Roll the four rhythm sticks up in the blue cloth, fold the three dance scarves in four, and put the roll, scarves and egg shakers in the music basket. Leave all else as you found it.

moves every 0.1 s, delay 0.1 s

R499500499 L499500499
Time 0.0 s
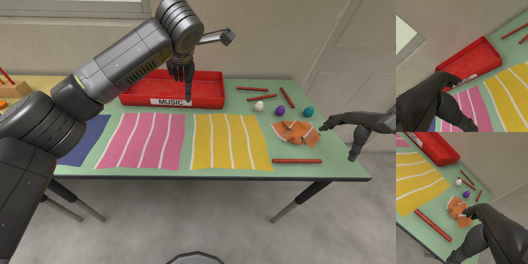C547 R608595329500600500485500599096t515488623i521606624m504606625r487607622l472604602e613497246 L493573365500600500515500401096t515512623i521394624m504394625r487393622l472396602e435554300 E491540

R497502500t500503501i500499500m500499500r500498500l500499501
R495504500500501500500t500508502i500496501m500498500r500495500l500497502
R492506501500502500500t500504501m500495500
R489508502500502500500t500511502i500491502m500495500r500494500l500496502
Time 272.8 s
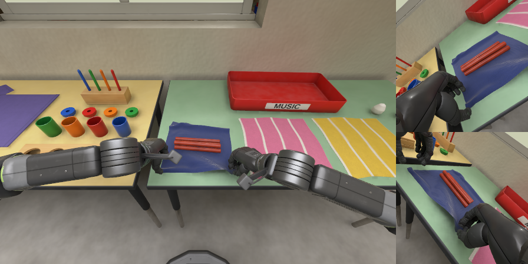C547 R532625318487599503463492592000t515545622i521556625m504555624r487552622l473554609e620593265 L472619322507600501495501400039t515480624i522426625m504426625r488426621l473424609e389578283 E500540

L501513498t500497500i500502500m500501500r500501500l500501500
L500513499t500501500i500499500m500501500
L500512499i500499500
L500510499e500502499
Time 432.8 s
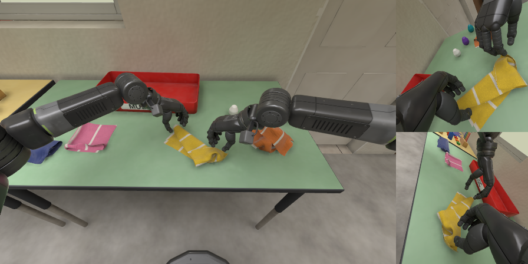C547 R519610334495600497418498558025t515527624i521567626m504567625r487568622l472570609e611553289 L480611358505600497423502436040t515481625i521426625m504426625r487426621l472424609e400566295 E500540

R509502501500513500500t500498500i500501500m500501500r500501500l500501500 L484502494500482500500t500499500e486493491
R508502502500513500500t500494500i500506500m500506500r500506500l500506500 L486502494500483500500
R507503502500512500500t500498500i500502500m500501500r500502500l500501500 L488502495500486500500
R505502502500509499500t500495500i500505500m500504500r500505500l500504500 L491502496500488500500
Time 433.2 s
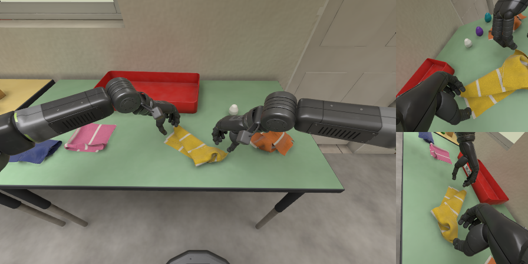C547 R523610335495600497430498571034t515522624i521571626m504572625r487572622l472574610e614553287 L474611356506600499441503420038t515480624i521427625m504426625r487426621l472424609e394563291 E500540

R504502501500507499500 L493502496500491501500
L497501497500495500500
Rl500501500
R500501499501500500500
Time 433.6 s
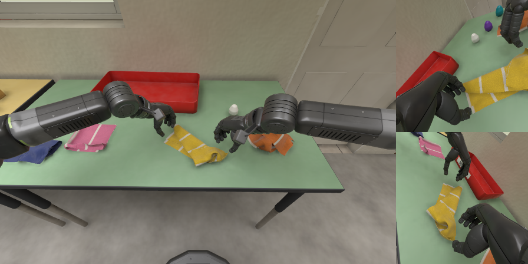C547 R524611336495600497436499577041t515519624i521575626m504575625r487576622l472577610e614553287 L472612355506600500450503414038t515480624i521427625m504426625r487426621l472424609e392563289 E500540

hold
hold
hold
R501505500500496500500t500501500i500499500m500499500r500498500l500499500 L500506500500499501500t500499500i500501500m500501500r500501500l500501500
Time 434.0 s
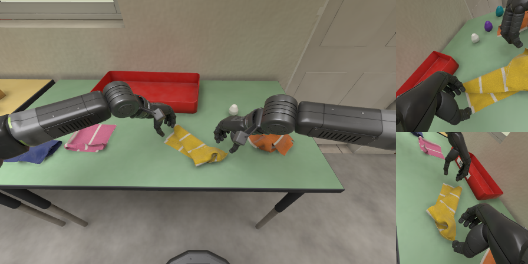C547 R524611336495600498436498577041t515518624i521575626m504575625r487576622l472577610e614553287 L472612355506600499450502414038t515480624i521427625m504426625r487426621l472424609e392563289 E500540

R502511502500492500500t500503500i500496500m500497500r500497500l500498500 L500513501500497501500t500498500i500503500m500503500r500502500l500503500
R503517504499488500500i500497500m501499500r500496500l500497500 L500519501499496500500t500496500i500502500m500501500r500503500
R502518504500485500500t501508499i500495499m501498499r500496500l500496500 L500521502500495500500t500498500i500502500m500502500r500502500
R501517503500486500500t500503500i500497500m500497500e498505502 L500519501500495500500t500497500i500502500r500502500l501501500
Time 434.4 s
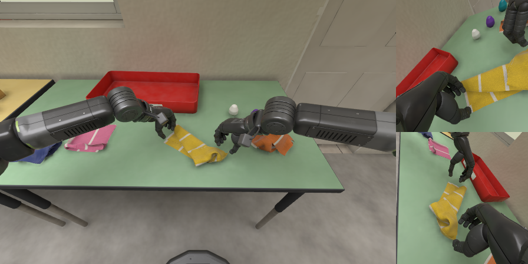C547 R525616337496600497427499569036t515521624i521572626m504573625r487573622l472575610e614555286 L472617356505600499453501412034t515477624i521429625m504428625r487428621l472426609e393565289 E500540

R501515501500488501500t500503500i500497500m500498500e497504502 L501515500500496500500t500493498i500505499m500503499
R501513500500493501500t499499500i500499500 L500511500t500499500i500501500m500501500
R500512499t500502500i500498500 L500510499t500501500
R500511499t500499500i500501500m500499500 L500509499
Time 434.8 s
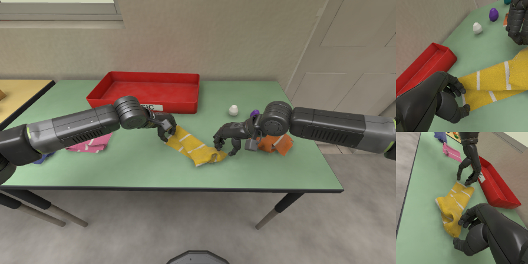C547 R526623338495600496418498558030t515524624i521569625m504571625r487571622l472573610e613558287 L472624357505600499457501410029t515474624i521431625m504430625r487430621l473427609e394569290 E500540

R500509499 L500507499i500499500
R500508499 L500505499
R500506499 L500504499
R500504499 L500503499
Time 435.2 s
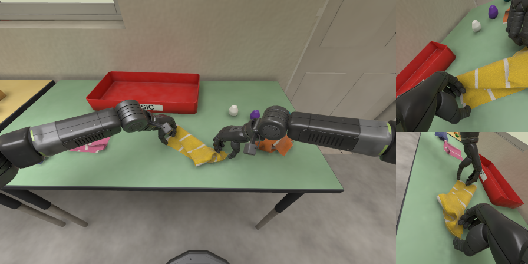C547 R525625338495600496418498558031t515524624i521570626m504570625r487571622l472573610e613560287 L472626356505600499457501410031t515476624i521430625m504430625r487430621l473427609e394570290 E500540

hold
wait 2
R500501499 L500501499
R500503499 L500503499
R500504499 L500504499
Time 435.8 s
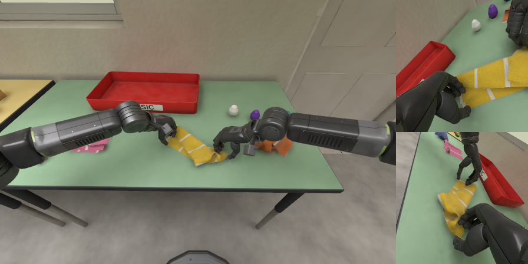C547 R526626338495600496418498558031t515524624i521570626m504570625r487571622l472573610e613560287 L472627356505600499457501410031t515476624i521430625m504430625r487430621l473427609e394571290 E500540

R499505499 L500505499
R499505499 L500505499
R500505499 L500505499
R501505499500500499500 L500506499
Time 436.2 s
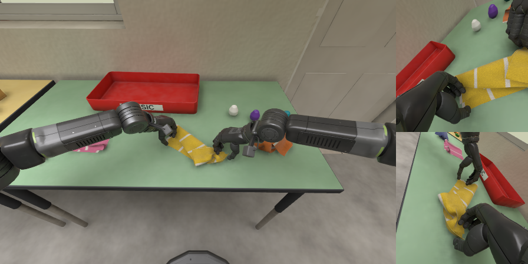C547 R525627338495600497418498558031t515524624i521569625m504569625r487571622l472573610e613561288 L472627357505600500457502410030t515476624i521431625m504431625r487430621l473427609e394571290 E500540

hold
Rm500501501 Li500499500
Lt500501500m501499501
Rt500500501m500502501 Lm501498501
hold
Ri500502500 Li500499501
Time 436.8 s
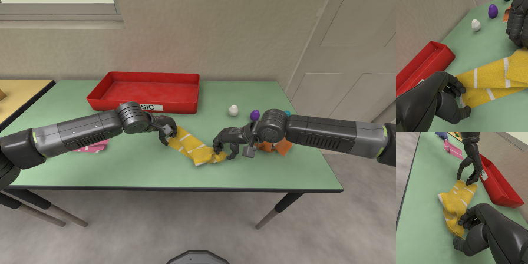C547 R525627338495600497418497558030t515524624i521569625m504569625r487571622l472573610e613561288 L472627357506600500457502410031t515476624i521431625m504431625r487430621l473427609e395571290 E500540

Rt500501500i500501500m500501501r500498500l501498500 Lt500498501i500501501m500500501r500502500l500502500
Rt500505499i500498500m500499500r500494500l500493500 Lt500497500i500501500r500505500l500506500
R501505499500500500500t500506499i500497500 Lt501494499i500502499m499501500r500506500l500507500
Ri500497500 L499506498500500500500t501493499i500503499m500502500r500506500l500506500
R501504499500500501500m500499500r500498500 L499505498
